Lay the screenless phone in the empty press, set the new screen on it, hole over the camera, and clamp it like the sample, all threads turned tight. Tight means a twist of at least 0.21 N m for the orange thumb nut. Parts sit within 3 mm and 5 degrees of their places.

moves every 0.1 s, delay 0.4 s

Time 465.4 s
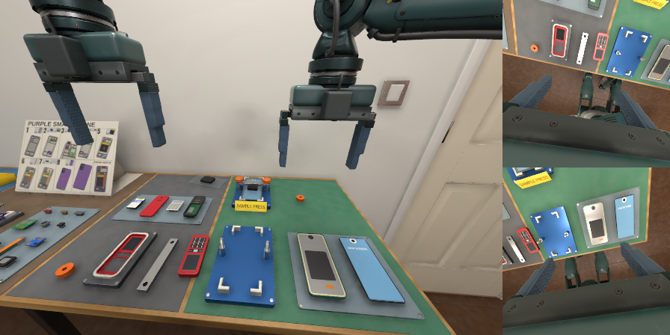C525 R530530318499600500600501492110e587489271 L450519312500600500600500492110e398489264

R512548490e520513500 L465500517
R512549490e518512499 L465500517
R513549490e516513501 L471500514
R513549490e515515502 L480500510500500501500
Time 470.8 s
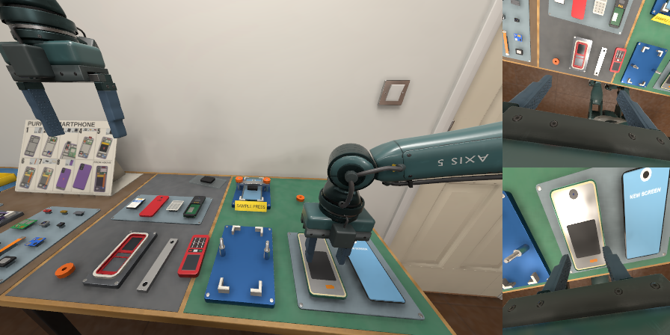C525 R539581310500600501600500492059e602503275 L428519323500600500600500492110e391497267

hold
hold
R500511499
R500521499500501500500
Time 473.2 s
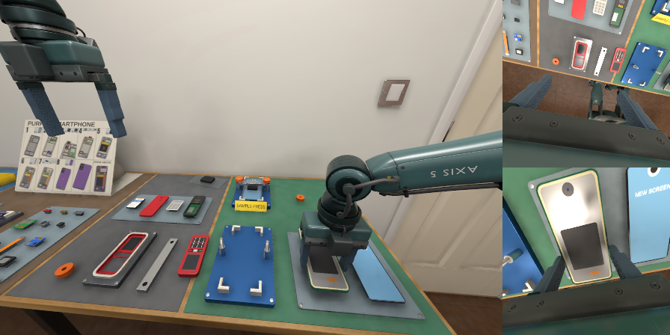C525 R539585309500600501600500491074e601505276 L428518323500600500600500492110e391497267

hold
R498490500
R493481500
R480480502
R468486503e473488511
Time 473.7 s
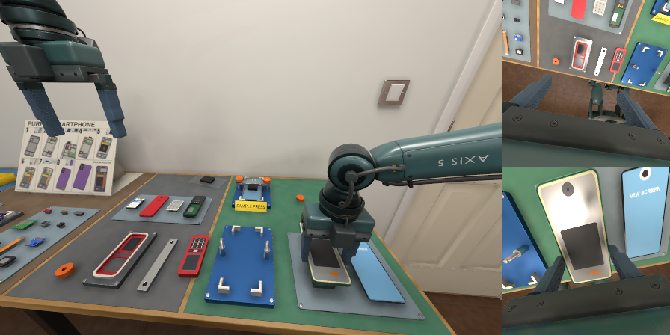C525 R539581309500600501600500491074e602504275 L428519323500600500600500492110e391497267

R456492504e462489517
R450496504e457492520
R448500504e454496520
R448500504e454498517
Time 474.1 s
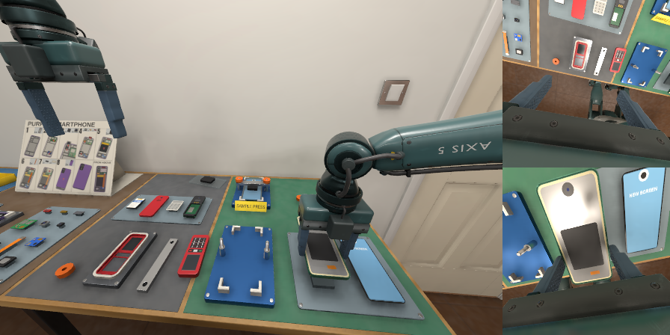C525 R535576310500600501600500491074e599501275 L428519323500600500600500492110e391497267

R451501503e456501515
R456504503500499500500e460504512
R469514502e470508511
R482522501e481510509
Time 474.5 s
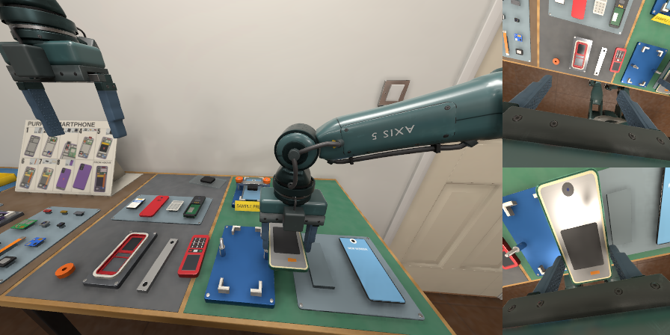C525 R515574311500600500600500491074e581498283 L428519323500600500600500492110e391497267

R493524501e491509507
R499521501e496507506
R500514500
R500508500
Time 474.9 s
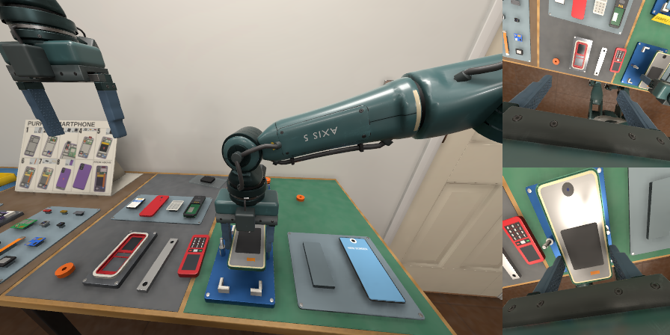C525 R497576312501600500600499492074e565499289 L428519323500600500600500492110e391497267

hold
hold
hold
R500500500501500501500
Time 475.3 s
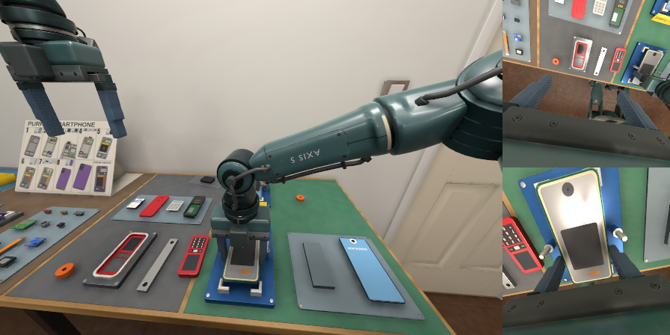C525 R495585313500600500600500492074e562503291 L428519323500600500600500492110e391497267

R500502499
R500504499
R500506500
R500507500
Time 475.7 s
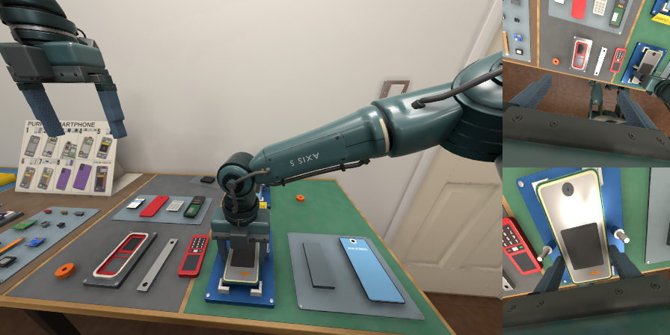C525 R495586313500600500600500492074e562503292 L428519323500600500600500492110e391497267

R500508500
R500507500
R500506500
hold
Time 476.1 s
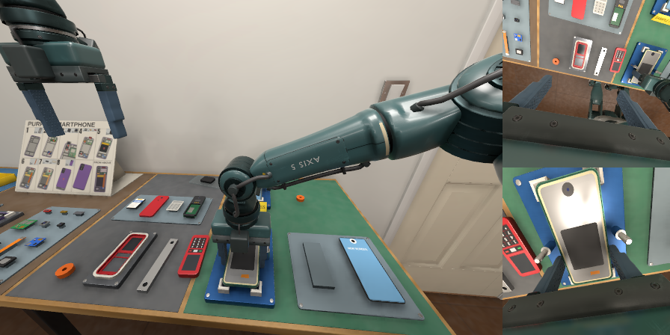C525 R495588313499600501600501492074e562504292 L428519323500600500600500492110e391497267

R500501500
hold
hold
R500500500501500500512
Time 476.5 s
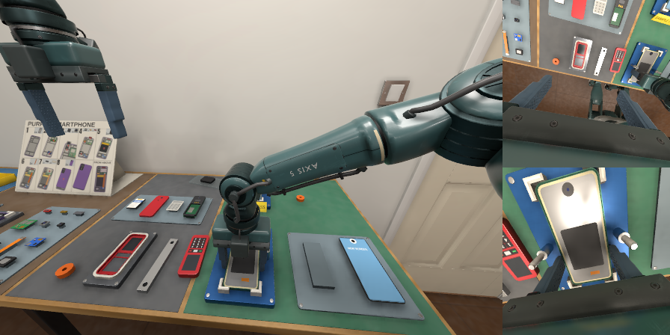C525 R495591312499600501600501492074e561505293 L428519323500600500600500492110e391497267

hold
R500500500500500500500
hold
R500494500
R500482500
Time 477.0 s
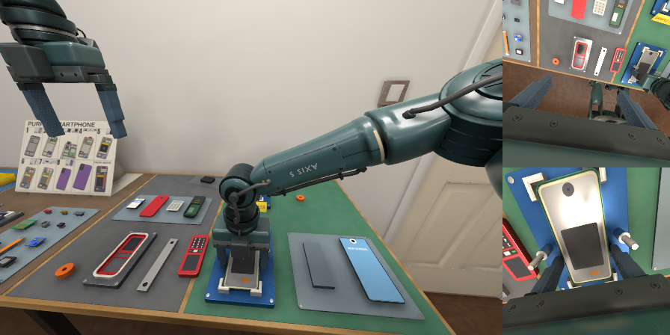C525 R495591312499600501600501492084e561505293 L428519323500600500600500492110e391497267

R503470500500500500494
R507462500e512483487
R518466499
R533478498
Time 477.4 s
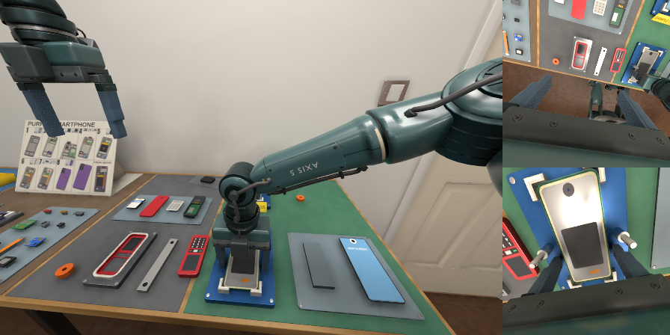C525 R495590312499600501600501492086e561505293 L428519323500600500600500492110e391497267

R546490496
R554497496e548499483
R556500496e549501479
R556500496e548504477
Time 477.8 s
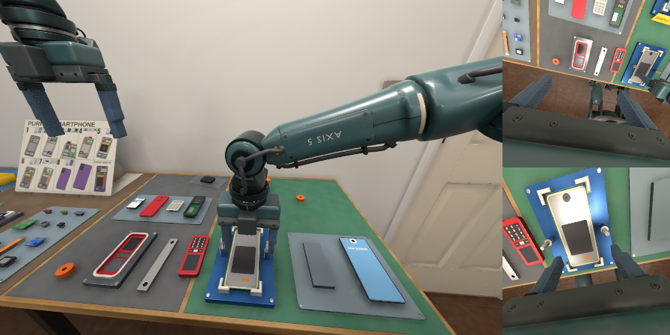C525 R501575312499600501600501492080e567499288 L428519323500600500600500492110e391497267

R556500496e547508475
R556500496e545511473
R556500495e543514471
R556500496e541516469
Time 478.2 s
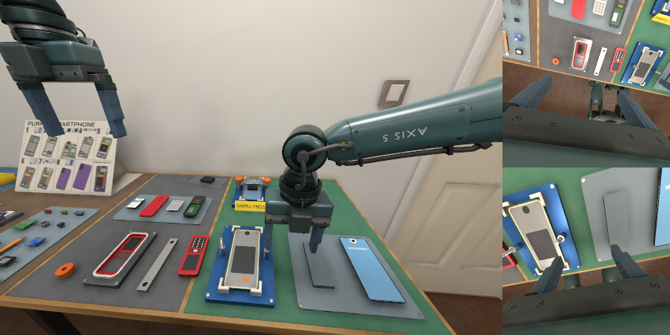C525 R523574311499600501600501492080e587498281 L428519323500600500600500492110e391497267

R554502496
R549506496e534529474
R538511498e526529482
R522517499499501499500e514518492
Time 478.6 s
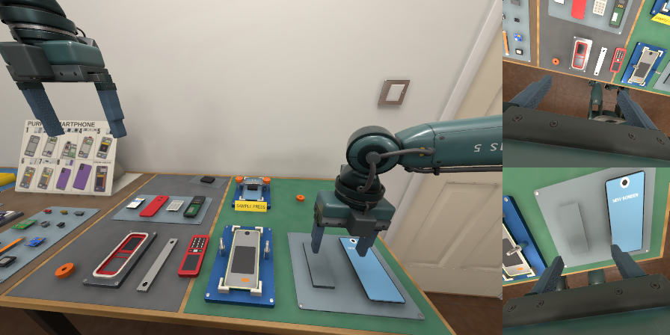C525 R547574309499600501600501492080e606503269 L428519323500600500600500492110e391497267

R509516500
R503510500
R501505500
hold
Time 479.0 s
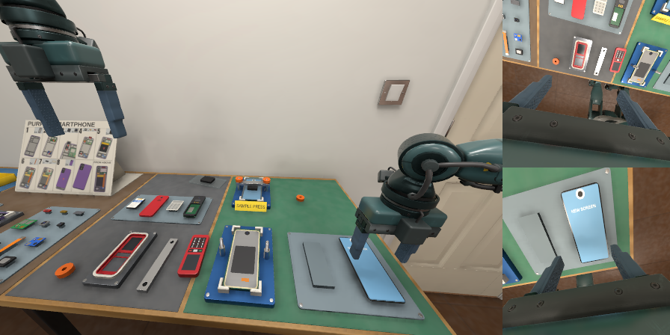C525 R565577307499600501600501492080e621514258 L428519323500600500600500492110e391497267

hold
hold
R500511500e502508502
R500521500500499500500e504516505
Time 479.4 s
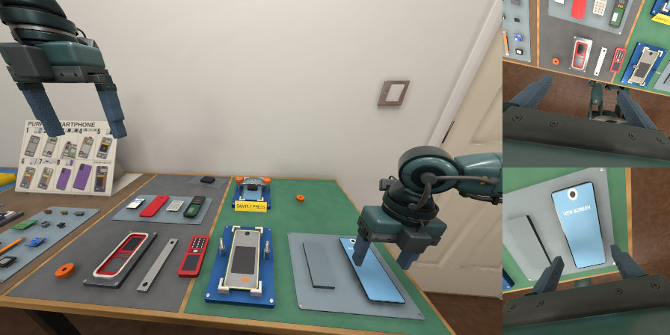C525 R567582307500600501600500491080e622516257 L428519323500600500600500492110e391497267

R500526500
R500523500
R500514499
hold
R500500500
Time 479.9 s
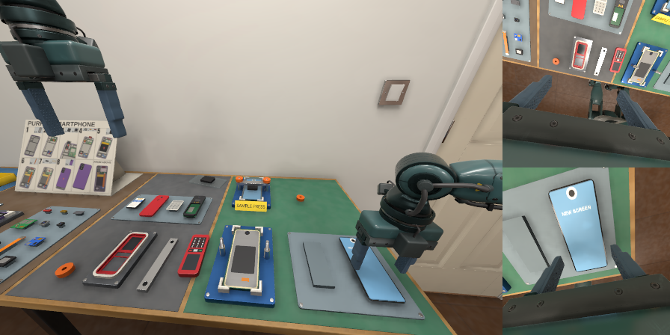C525 R567585307500600500600500492080e623519259 L428518323500600500600500492110e391497267

R500500500500500500495
hold
R500500500500500500495
hold
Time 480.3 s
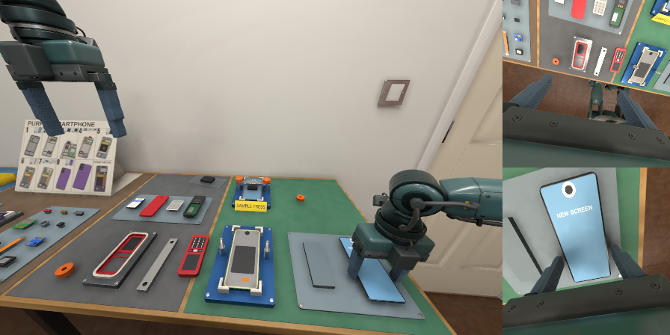C525 R567592307500600500600500492080e623522260 L428518323500600500600500492110e391497267

R500500500500500500495
hold
R500498500
R500490500
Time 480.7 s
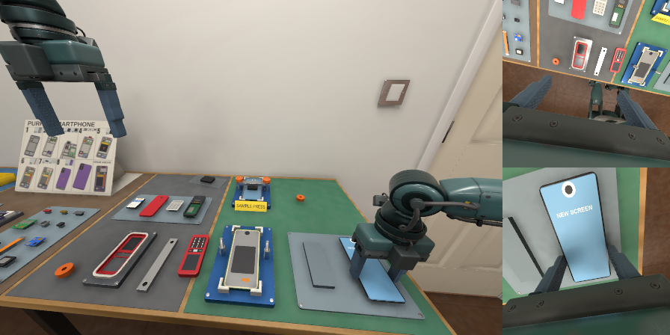C525 R567592307500600501600500492070e623522260 L428518323500600500600500492110e391497267

R500481501
R500477501
R500478500
R500486499
R500494500
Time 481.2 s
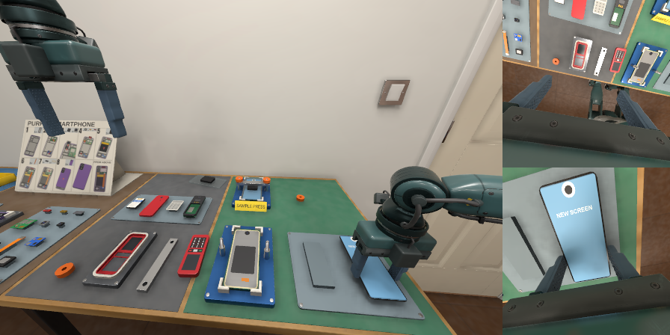C525 R567589307500600501600500492069e623521260 L428518323500600500600500492110e391497267

hold
hold
R497490500
R492480501e495488501
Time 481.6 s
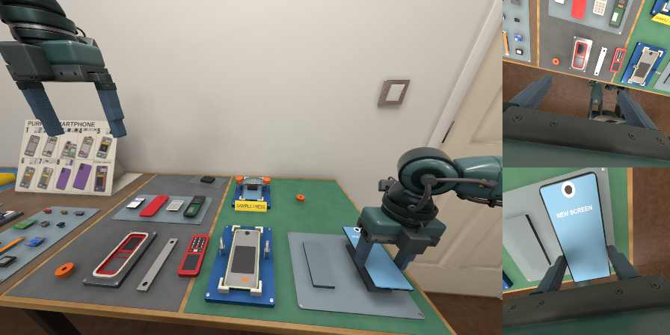C525 R567582307500600501600500492069e623519258 L428518323500600500600500492110e391497267

R479479502e487482510
R465486503e479480521
R453493503e471480529
R446498504e465481533
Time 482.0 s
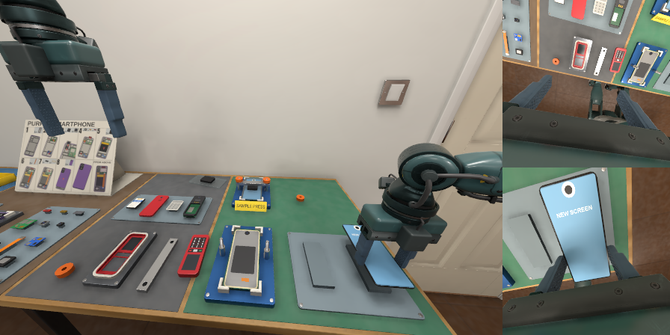C525 R566579307500600501600500492069e623519258 L428518323500600500600500492110e391497267

R444500504e460483533
R444500504e458485531
R445500504e456489528
R445500504e454491526
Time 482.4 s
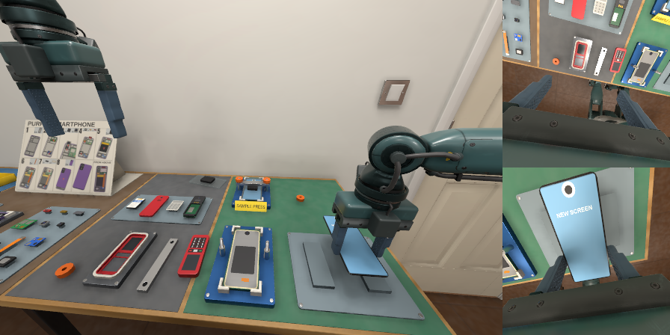C525 R550574308500600500600500492069e615511266 L428519323500600500600500492110e391497267

R445500504e453494523
R445500504e452496520
R446501504e452499517
R451504504e455501514
